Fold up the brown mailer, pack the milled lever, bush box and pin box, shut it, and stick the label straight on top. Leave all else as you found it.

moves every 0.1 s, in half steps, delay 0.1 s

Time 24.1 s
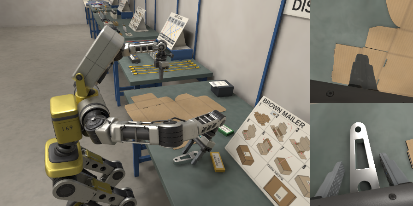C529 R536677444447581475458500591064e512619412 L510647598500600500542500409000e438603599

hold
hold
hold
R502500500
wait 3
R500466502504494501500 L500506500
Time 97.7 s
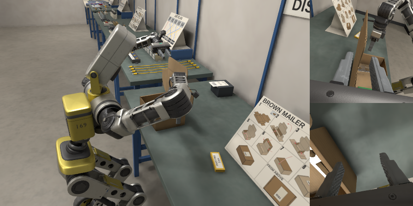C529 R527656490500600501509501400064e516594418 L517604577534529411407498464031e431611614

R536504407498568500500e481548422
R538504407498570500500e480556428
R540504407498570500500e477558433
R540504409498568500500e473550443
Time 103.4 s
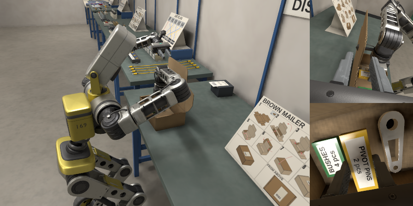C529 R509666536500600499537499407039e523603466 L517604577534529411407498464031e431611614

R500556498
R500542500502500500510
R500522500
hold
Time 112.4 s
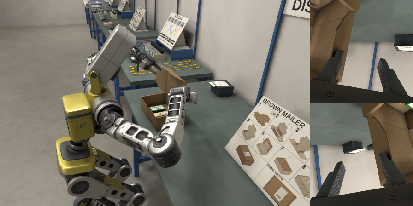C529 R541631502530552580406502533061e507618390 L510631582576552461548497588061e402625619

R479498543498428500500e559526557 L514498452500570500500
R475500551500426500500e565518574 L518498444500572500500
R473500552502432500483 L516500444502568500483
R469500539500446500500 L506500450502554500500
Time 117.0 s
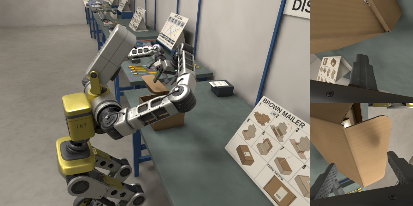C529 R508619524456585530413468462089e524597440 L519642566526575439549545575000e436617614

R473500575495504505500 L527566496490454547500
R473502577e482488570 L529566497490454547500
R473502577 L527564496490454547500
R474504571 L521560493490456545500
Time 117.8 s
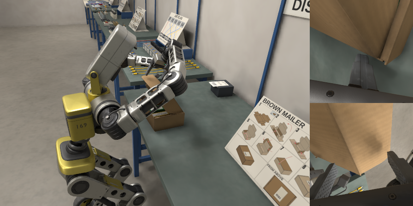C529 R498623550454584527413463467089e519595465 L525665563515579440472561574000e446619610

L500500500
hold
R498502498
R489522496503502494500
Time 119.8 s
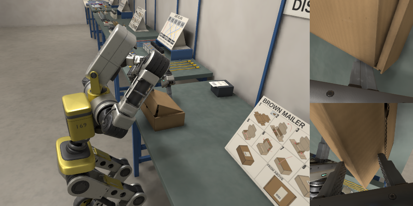C529 R490648547530577557420553470057e499572458 L523665563515579440472561574000e445619611

R473506491488500534509e538524488
R473510489485500538500
R477518492489500531500
R483526495492500521500
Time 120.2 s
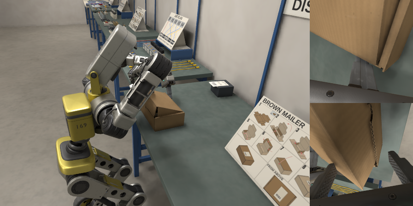C529 R485651545517584551413537468092e503575458 L523665563515579440472561574000e445619611

R489528496496500513500
R492530497
R496530499
R498526500
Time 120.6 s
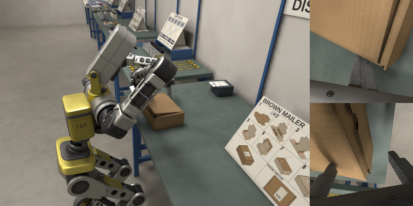C529 R482657544508587548409527467092e507578459 L523665563515579440472561574000e445619611

R498520500
R498512500
hold
R500502500
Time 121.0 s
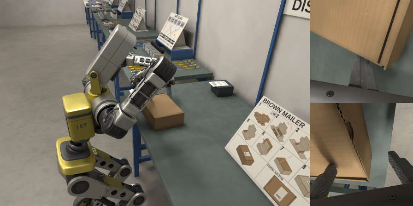C529 R482661544508587548409527467092e507579461 L523665563515579440472561574000e445619611

hold
R498498500 L504498501
R496480497 L521490508
R492460497 L535482518503502496526
R490450496 L534482540519510481500
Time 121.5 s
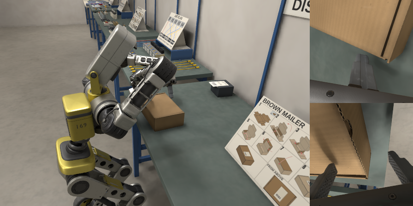C529 R481658544508587548409526467092e507578460 L526663564515579440472561574000e446619610

R492450497498500502460 L526486561538518466500
R505458495497508506460 L523484571546520457500
R522470490494520509460e499494482 L523486571548520457500
R541482485489532514485e501498482 L522486573549522460500
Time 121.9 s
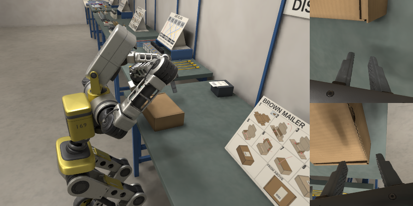C529 R482648543507588546407523471049e507577456 L532660577531587461497542591026e445616610

R556490481487542518500 L522486573551522462500
R562494480486546520500 L523486571552522466500
R560492480486546520500 L523484571556520471500
R560494480487546518500 L523486571559520475500
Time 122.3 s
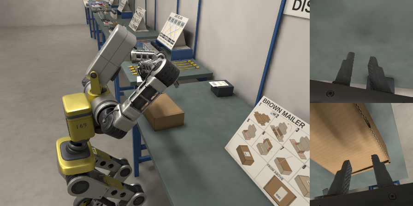C529 R494646538507593535400508500036e508578452 L537656593550586489520501598026e439613612

R562494480485546516500 L521486570561518478500e488484500
R562494480485546514500 L521486570560518482500e490484498
R562494480485548514500 L523484571562516484500
R562494480486548512500 L523486571565514489500
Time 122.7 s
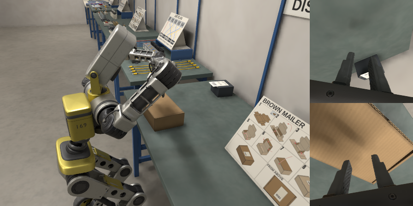C529 R507644534506597522406497535036e510580451 L542653609564575518530454584026e436610612

R562492480484548509500 L523486571566510493500
R560492480485548508500 L520486572565508497500
R560494480485548508500 L520486572567506499500
R562494480485548508500 L522486573567506499500
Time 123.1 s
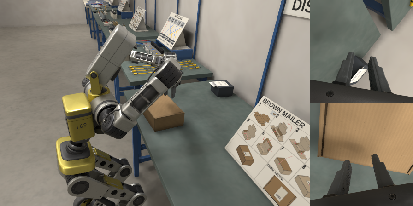C529 R521643529503600509426496567036e511580453 L547650625569556546533419548026e438609611

R558494481485546508500 L522486564563506500500e521506493
R534496490491528505500 L512490538538502500500
L504496513
R500500500 L500498502502500498500
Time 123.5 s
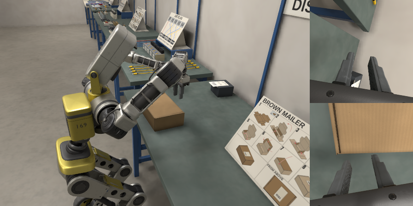C529 R531642526500600500446499584036e511582457 L551648636571536560535407515026e442611610

L500500500
L500500500500500500500
B500500499
B499500489
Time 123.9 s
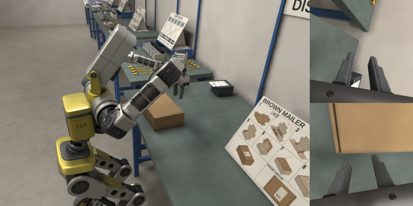C529 R531642526500600500446500584036e511582457 L551648636571536561534407515026e442611610

B497500472
R501500496 L503500496 B495500456
B495500447
L500500498 B495500447
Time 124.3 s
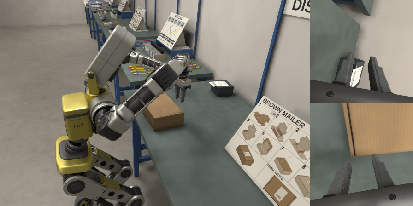C529 R532642515500600500455500589036e508582449 L563648622577536553536407511026e450611608

L500500500 B496500455
B497500471
L498500502
R499500504 L497502506
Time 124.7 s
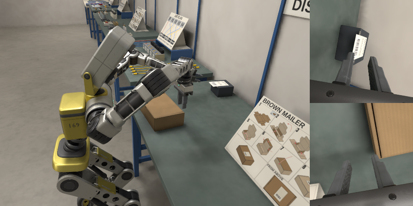C529 R533642501500600501465499594036e500582437 L576648603582536544537407507026e464611602

hold
L500500500
hold
hold
L519514505
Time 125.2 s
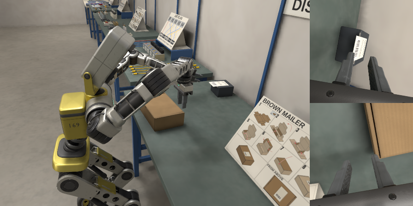C529 R533642502500600500465500594036e500582438 L575648605582536544537407507026e464611603

L537528508
L545536508
L545534510
L545538510
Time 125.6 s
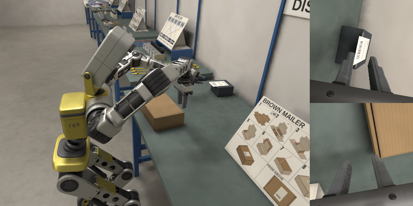C529 R533642502500600500465500594036e500582438 L582653606582536544537407507026e469614599

L543540509
L528526505
hold
hold
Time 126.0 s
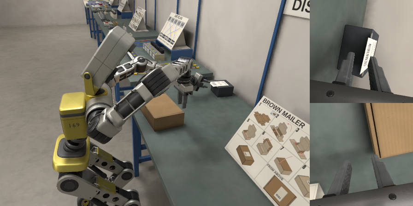C529 R533642502500600500465500594036e500582438 L591660608582536544537407507026e477621594

hold
L523500506
L545500512
L545496508
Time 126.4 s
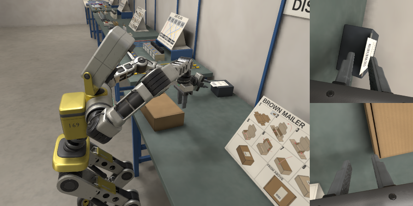C529 R533642502500600500465500594036e500582438 L593660609582536544536407507026e478622592

L534488506
L520490503
hold
hold
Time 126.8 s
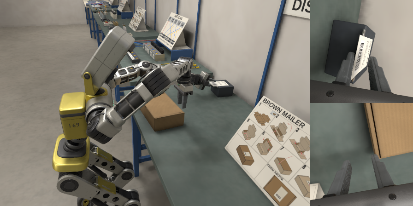C529 R533642502500600500465500594036e500582438 L600659610582536544537407507026e484625584

L500498500500500500474
hold
hold
hold
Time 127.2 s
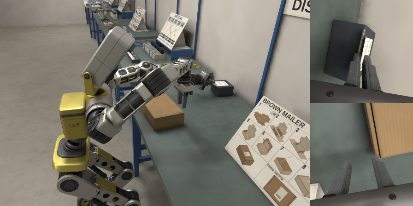C529 R533642502500600500465500594036e500582438 L600659610582536544537407507000e484625584

hold
hold
L496486499
L492468499
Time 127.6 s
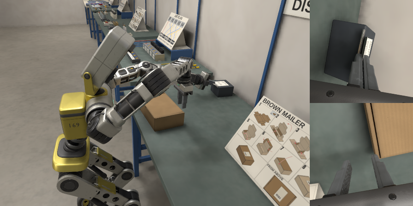C529 R533642502500600500465500594036e500582438 L600658610582536544537407507000e484625584

L488452498
L490442498
L490432498e487458504
L485430493e483452505
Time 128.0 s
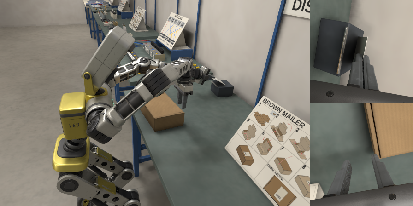C529 R533642502500600500465500594036e500582438 L598647610582536544537407507000e482619587

L459454479500498500500e465452527
L431482462500496500500
L415494453500496500500
L410494446500496500500
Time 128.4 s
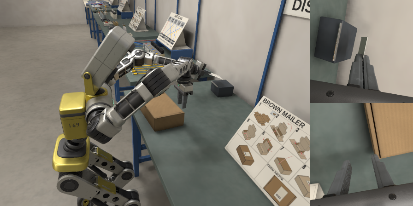C529 R533642502500600500465500594036e500582438 L587638604581536546536407508000e474609592

L408494446500494500500
L406496446
L406496444500496502500e459476517
L408496444500494502500e466474510
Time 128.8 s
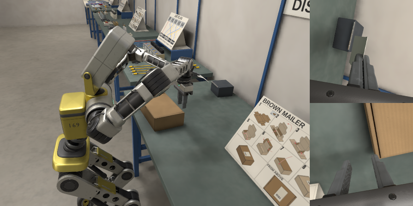C529 R533642502500600500465500594036e500582438 L566637592580536548536407509000e462603600

L408496446500494500500e470478507
L406496446500494500500e475480504
L408496442500494500500e484480497
L413496439498494500500e494476489
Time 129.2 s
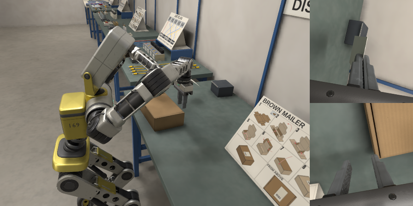C529 R533642502500600500465500594036e500582438 L545636579578536551536407510000e455598602

L418498431500494502500
L423500426500494502500
L428502421500494500500
L431504415500494500500e540458430
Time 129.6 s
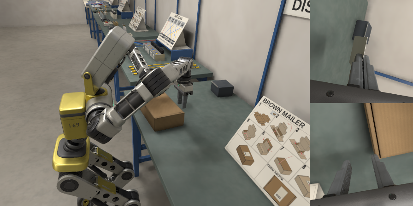C529 R533642502500600500465500594036e500582438 L528635564576536554535407511000e456593598

L434504410500494502500e533436402
L436502410500494500500e516422381
L437506414e500424368
L441512417500496502500e493440371
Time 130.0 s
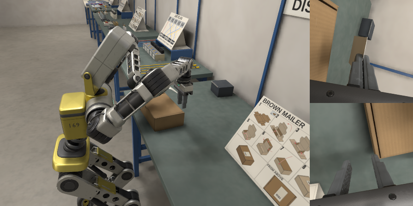C529 R533642502500600500465500594036e500582438 L513636545574535557535407512000e462580578

L447518420498496502500e496462380
L452524425e493476387
L468518448e493488424
L488508478
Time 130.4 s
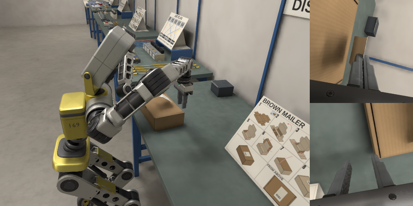C529 R533642502500600500465500594036e500582438 L502640529573535558535407513000e461570551

hold
hold
hold
hold
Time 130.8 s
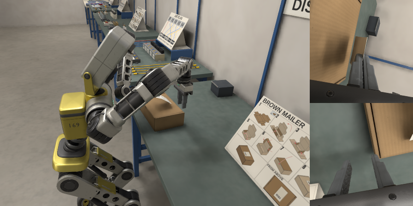C529 R533642502500600500465500594036e500582438 L501640527573536558535407514000e460570547

L500522500
R497502506 L498546500
R483512540 L496552497
R469522576 L496548497
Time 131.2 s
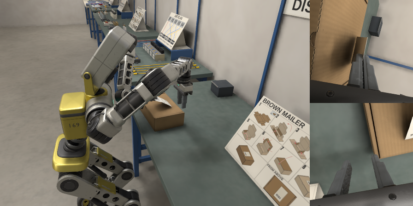C529 R532642503500600501465500594036e500582438 L501647527573536558535407514000e463572544

R462526591 L496542499
R460528591500498500500 L496534499
R460528591 L498518500
R463528585 L500506500
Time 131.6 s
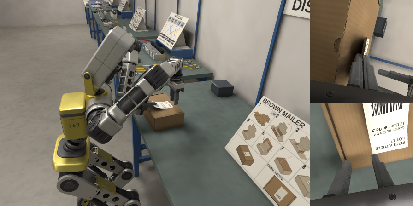C529 R524648523500600500464500593036e500584453 L500655527573536558535407514000e469576537

R472534560
R485540530
R496526511
Re495498505
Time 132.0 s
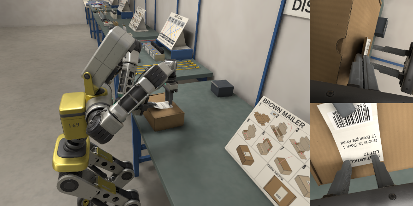C529 R519655534500600500464500593036e499589466 L500655527573536558535407514000e469577536

R500500500
hold
R500502500
R500514500
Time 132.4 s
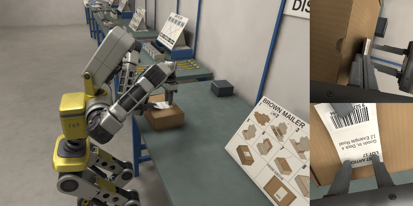C529 R519656534500600500464500593036e498589466 L500655527573536558535407514000e469577537

R498528498
R498522498
L500500500500500500514
L500498500
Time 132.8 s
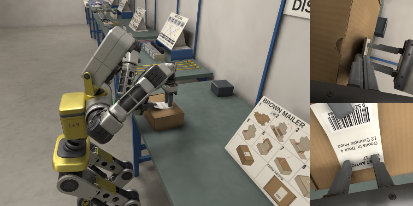C529 R519658534500600501464500593036e499589466 L500655527573536558535407514005e469577537

L498494500500500502500
L492494497496500510500
L485496493493500517500
L479496492492500523500
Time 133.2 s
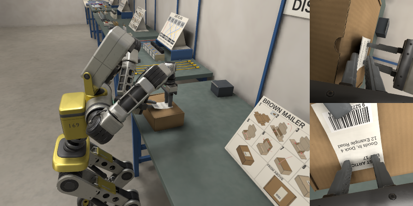C529 R519658534501600501464500593036e498589466 L498654526571541557539409515014e468576539

L476494500489498527500
L469486539484488534500
L460476578479478541500e460498655
L457474596476476545500e440514672
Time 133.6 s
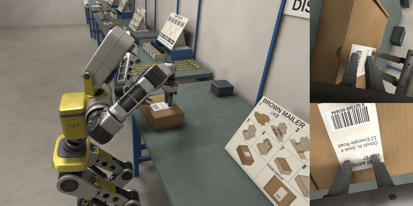C529 R519658534501600501464499593036e498589466 L492651531556561556557423527014e466575554

L459474601477478541500e430534663
L467472602482482533500e423548643
R500508500 L474474603487488526500e418556622
R498496500 L482474606493496517500e416564603
